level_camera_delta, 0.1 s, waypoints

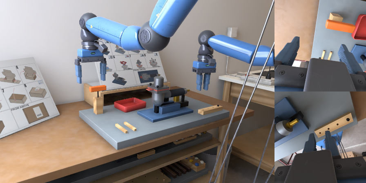R 311 273 1086, 1 100 0, 97 -1 26, 24. L -185 216 968, 0 100 0, 84 0 55, 94. Base. Camera 419, 1 27 96, 100 -2 0

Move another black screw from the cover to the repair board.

R427470488500526501500 L500500500500500501500 B500500500
